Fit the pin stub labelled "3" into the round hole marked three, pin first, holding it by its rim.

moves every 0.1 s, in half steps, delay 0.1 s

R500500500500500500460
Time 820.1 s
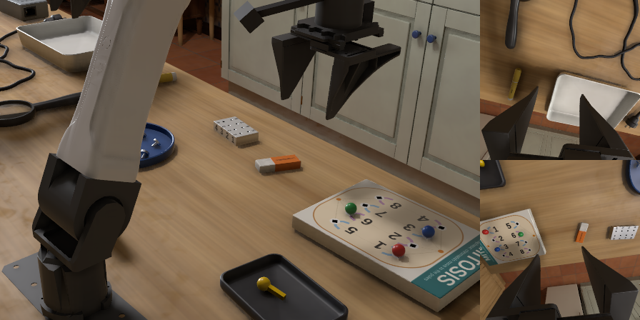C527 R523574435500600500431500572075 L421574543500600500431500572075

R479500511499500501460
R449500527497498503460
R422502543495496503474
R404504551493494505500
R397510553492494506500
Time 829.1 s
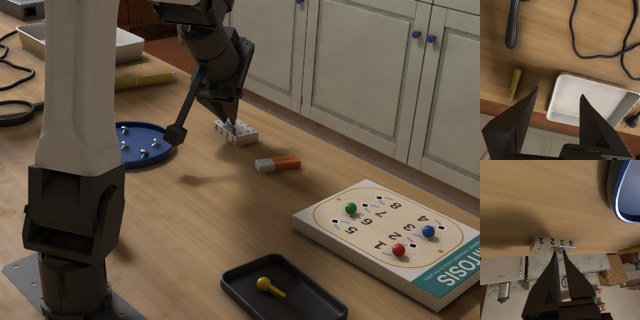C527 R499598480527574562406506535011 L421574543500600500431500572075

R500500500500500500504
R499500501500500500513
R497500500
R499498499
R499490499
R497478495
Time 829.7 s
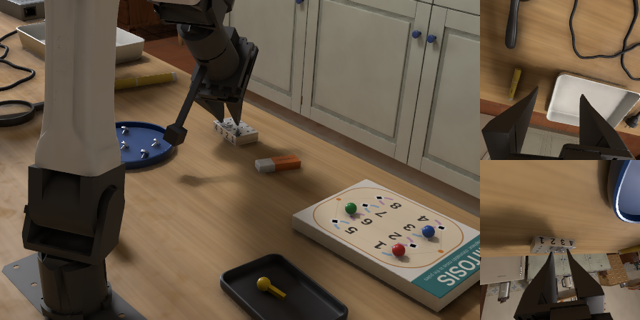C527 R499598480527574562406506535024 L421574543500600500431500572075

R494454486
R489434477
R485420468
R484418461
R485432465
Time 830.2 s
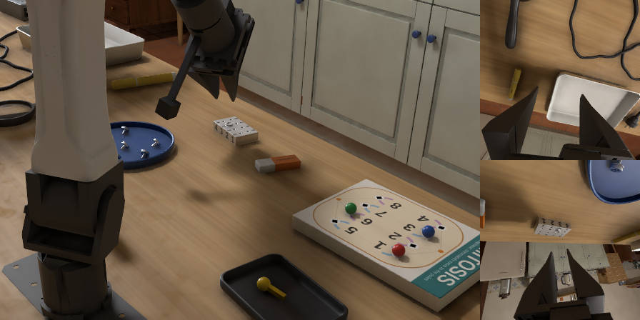C527 R497583474527574562406506534024 L421574543500600500431500572075

R487450472
R493474483
hold
hold
hold
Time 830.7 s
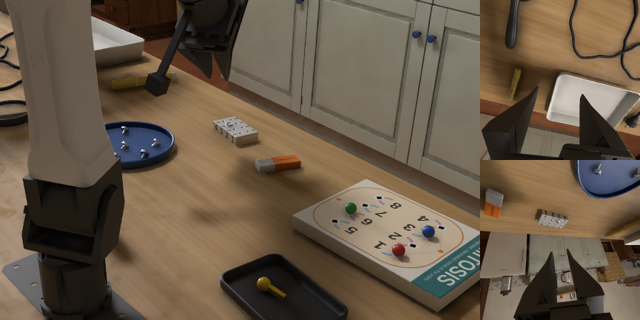C527 R495577471527574562406506534024 L421574543500600500431500572075

hold
hold
hold
hold
hold
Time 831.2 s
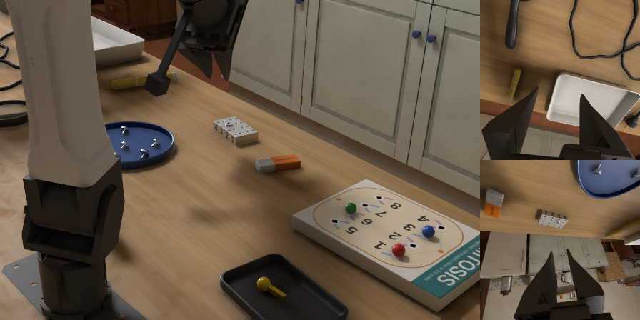C527 R495577471527574562406506534024 L421574543500600500431500572075

hold
hold
hold
hold
hold
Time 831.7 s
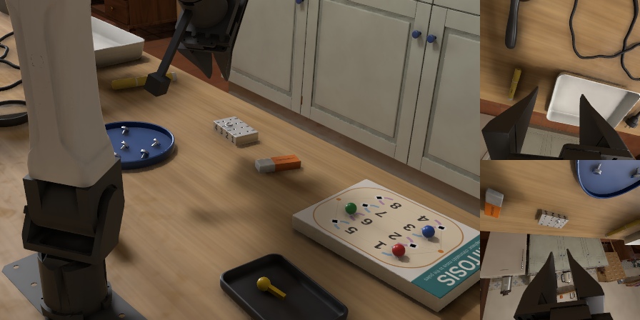C527 R495577471527574562406506534024 L421574543500600500431500572075

done
